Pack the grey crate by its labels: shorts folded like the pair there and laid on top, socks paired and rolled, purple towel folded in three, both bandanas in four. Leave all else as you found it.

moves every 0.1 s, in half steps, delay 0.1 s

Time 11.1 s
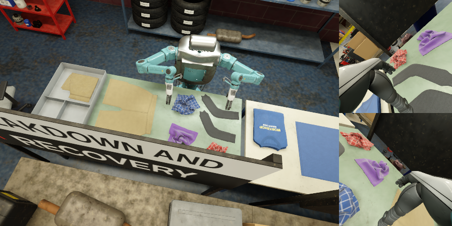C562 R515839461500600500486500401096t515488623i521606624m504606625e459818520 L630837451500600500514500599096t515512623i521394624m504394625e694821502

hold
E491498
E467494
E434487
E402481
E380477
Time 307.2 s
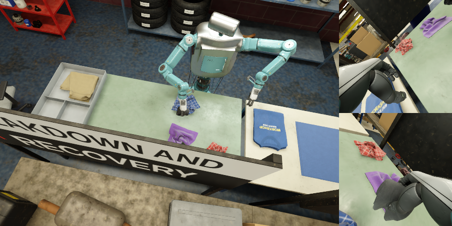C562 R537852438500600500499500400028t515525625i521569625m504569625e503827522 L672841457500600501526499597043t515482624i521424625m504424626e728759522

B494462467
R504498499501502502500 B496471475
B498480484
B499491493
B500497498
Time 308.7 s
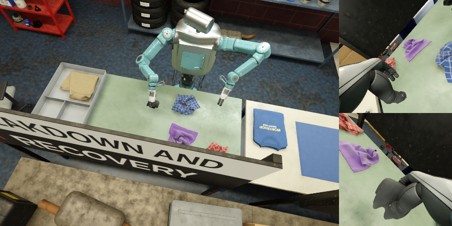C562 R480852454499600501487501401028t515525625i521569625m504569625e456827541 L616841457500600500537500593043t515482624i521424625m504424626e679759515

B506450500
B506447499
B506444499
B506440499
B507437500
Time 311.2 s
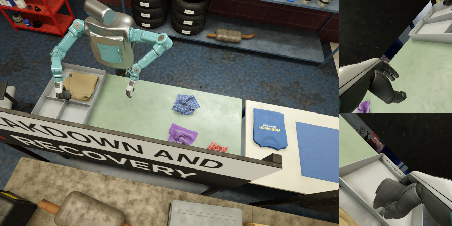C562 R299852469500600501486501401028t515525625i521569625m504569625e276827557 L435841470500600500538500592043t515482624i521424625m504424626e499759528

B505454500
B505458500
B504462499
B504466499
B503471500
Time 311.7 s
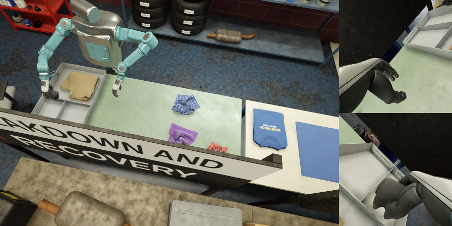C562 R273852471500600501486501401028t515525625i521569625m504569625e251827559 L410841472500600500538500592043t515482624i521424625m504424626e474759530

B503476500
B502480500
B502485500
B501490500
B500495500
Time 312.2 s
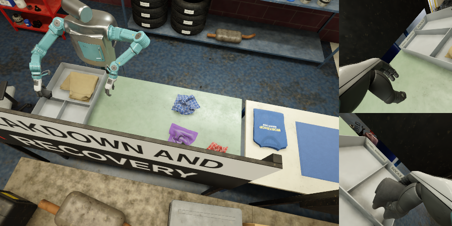C562 R260852472500600501485501401028t515525625i521569625m504569625e238827560 L397841474500600500538500592043t515482624i521424625m504424626e461759531

hold
hold
hold
hold
hold
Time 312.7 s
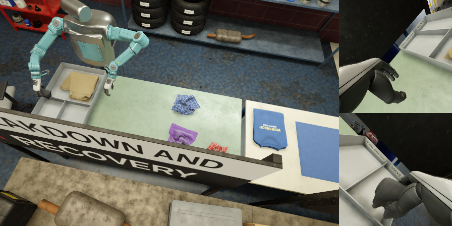C562 R260852473499600501485501401028t515525625i521569625m504569625e237827560 L396841474500600500538500592043t515482624i521424625m504424626e460759531

hold
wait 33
R501500489
R503502475497502500500
R507504460
R508506451496502501500
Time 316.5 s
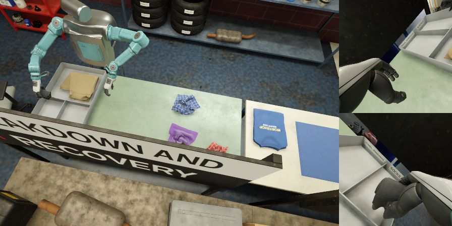C562 R260853469500600500485500401028t515525625i521569625m504569625e238827559 L396841474500600500538500592043t515482624i521424625m504424626e460759531

R508510448496502501500
R507512450496504501500
R504514452496504501500
R502516456496502501500
R498520458494502499500
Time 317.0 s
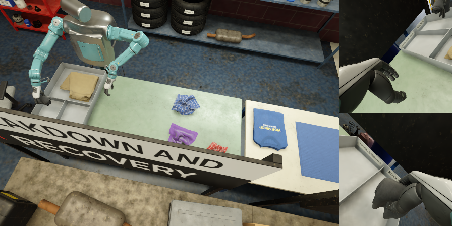C562 R261856456499600497482497402028t515525625i521569625m504569625e246826550 L396841474500600500538500592043t515482624i521424625m504424626e460759531

R497522460493502500500
R495530461
R494534462494500502500
R493540465494500502500
R494546469494500502500
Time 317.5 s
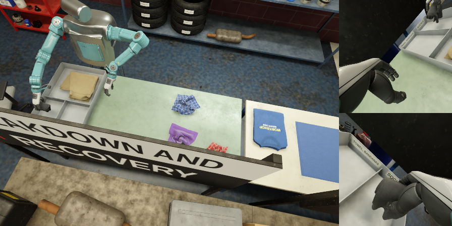C562 R260863445499600492482492402028t515525625i521569625m504569625e252825544 L396841474500600500538500592043t515482624i521424625m504424626e460759531

R493548475496500501500
R494550482496500501500
R497550490
R499552496
R500548500503500500500
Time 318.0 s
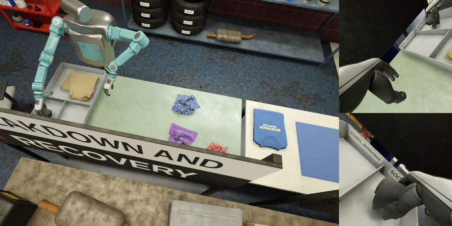C562 R259876440498599489482489402028t515525625i521569625m504569625e259826541 L396841474500600500538500592043t515482624i521424625m504424626e460759531

R502544506509500498500
R506532521515500496500
R508524537518500497500
R509520548519500495500
R509518551519500495500
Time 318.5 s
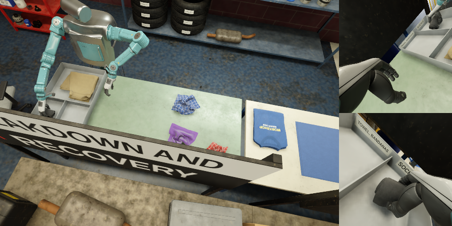C562 R261886446500600500482500402028t515525625i521569625m504569625e261828541 L396841474500600500538500592043t515482624i521424625m504424626e460759531

R508516547520500497500
R508514544520500497500
R508512537515500496500
R506508528510500497500
R502504516
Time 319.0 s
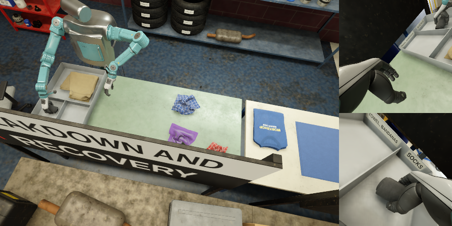C562 R263889458503599516482516403028t515526625i521569625m504569625e258831545 L396841474500600500538500592043t515482624i521424625m504424626e460759531

hold
hold
hold
R500500500502500499500
hold
hold
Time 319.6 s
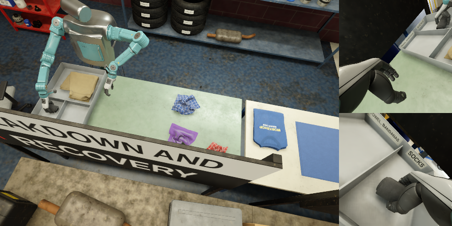C562 R263890459504598518482518403028t515526625i521569625m504569625e257832546 L396841474500600500538500592043t515482624i521424625m504424626e460759531

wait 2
R500502500
R500504500498502501500t500499500m500501500
R500506500t500498500i500501500
R500506500498500501500t500492500i500507500m500507500
Rt500497500i500503501m500503501
R500502500498500501500t500493500i500509501m500509501
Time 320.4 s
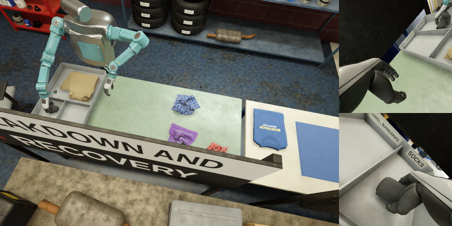C562 R263890459503599516481517403034t515521625i521571625m504570624e257832546 L396841474500600500538500592043t515482624i521424625m504424626e460759531

Rt500499500i500505501m499506501
R500504500497500500500t500494500i500512500m499513501
Rt501500500i500507500m499507501e492498503
R499502498498500501500t500494500i500512500m500512501
R499504498498500501500t500499500i500508500m500508501
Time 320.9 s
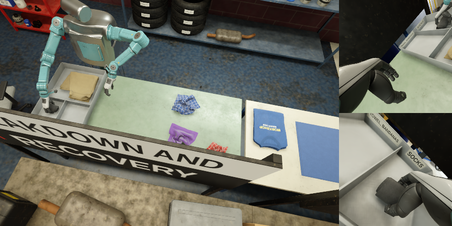C562 R263890459503599514481515403045t515517625i521577625m504577625e256833547 L396841474500600500538500592043t515482624i521424625m504424626e460759531

R499504498t500493500i500513499m500514500
Rt500498499i501508499m500509500
R499504498498500501500t500493500i501513499m500514500
R499504498497500500500t500497500i501507500m500510501
Rt500492500i500511499m500515500
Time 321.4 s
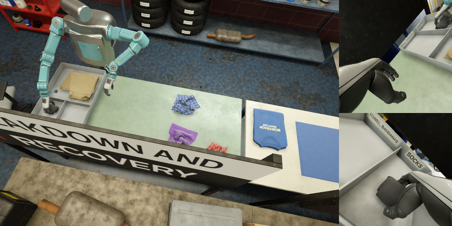C562 R263890459502599512481512403064t515510624i521590625m504588624e256833548 L396841474500600500538500592043t515482624i521424625m504424626e460759531

R499504498500500500500t500496500i500505500m500510500
R499504498498500501500t500492500i500509499m500515499
Rt500496500i500499501m500510500
Rt500491500i500502501m501511499
R500500500499500498500t500489499i500505500m501511499
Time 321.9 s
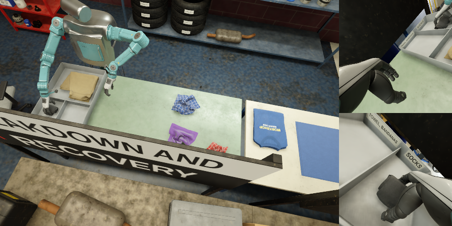C562 R263890458502599510481511402084t515501625i521598625m504603624e255833549 L396841474500600500538500592043t515482624i521424625m504424626e460759531

Ri500506500
R500500500t500496500m500502501
R502488499498500501500t500498500i499503499m499494502
R500476497497500502500m499492502
R500462497i499500500m500493501
